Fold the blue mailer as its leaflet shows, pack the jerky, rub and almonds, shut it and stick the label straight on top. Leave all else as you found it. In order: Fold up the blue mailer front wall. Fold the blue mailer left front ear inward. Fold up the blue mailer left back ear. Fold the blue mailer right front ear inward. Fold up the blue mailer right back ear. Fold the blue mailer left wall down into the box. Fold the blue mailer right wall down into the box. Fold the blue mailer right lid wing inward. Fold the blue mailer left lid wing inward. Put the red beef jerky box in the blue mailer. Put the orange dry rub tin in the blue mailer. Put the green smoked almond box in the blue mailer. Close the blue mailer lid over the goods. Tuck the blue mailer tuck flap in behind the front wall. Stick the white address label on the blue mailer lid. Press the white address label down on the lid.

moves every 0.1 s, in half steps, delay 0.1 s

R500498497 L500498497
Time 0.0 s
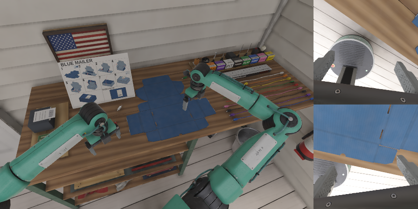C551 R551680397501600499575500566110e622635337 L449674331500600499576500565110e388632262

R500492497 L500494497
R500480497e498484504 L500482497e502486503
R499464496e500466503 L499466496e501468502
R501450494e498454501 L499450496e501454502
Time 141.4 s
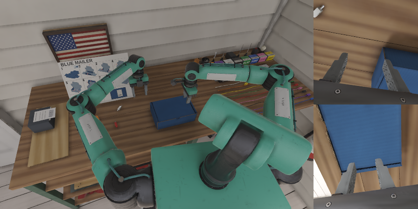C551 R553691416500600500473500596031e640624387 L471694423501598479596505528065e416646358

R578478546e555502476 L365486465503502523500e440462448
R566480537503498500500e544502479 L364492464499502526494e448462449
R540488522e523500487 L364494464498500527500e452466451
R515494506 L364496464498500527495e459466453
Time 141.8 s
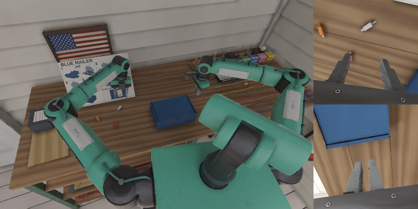C551 R567688423499600502472498596012e650624383 L443692416484597480594521527054e404639346

L361494463498502527500e461466449
L364494464498502527495
L362496462499500528500
L368490466499500528495
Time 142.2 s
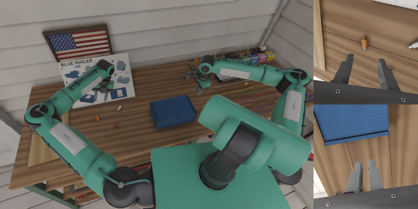C551 R566688423499600502472498596012e649624382 L413691409466592479588539526044e395634335

L365492465499502528500e473492455
L365492465498502527495
R502498499 L364492464499502528500
L366492464499502528496
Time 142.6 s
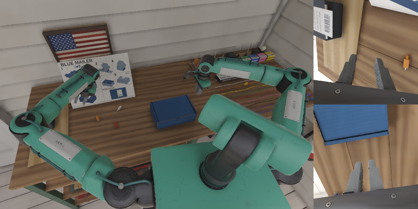C551 R566688423499600502472498596012e649624383 L385690402448583479579556525034e388634324

L383492469498502524500e484502467
L408492475500500520500e490498477
L446494486500500513500
hold
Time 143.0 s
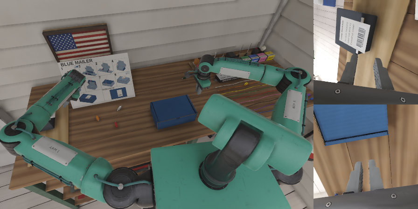C551 R566688423499600502472498596012e649624383 L365690397437575479571566524030e386634317

hold
hold
hold
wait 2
L506496498
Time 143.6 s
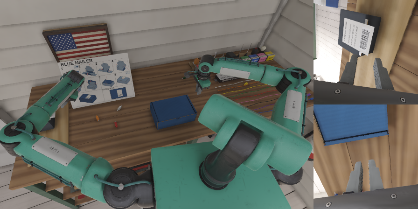C551 R566688424499600502472498596012e649624383 L364689397437575479571567524030e386634317

hold
hold
L503498498
hold
L500502500499500506500
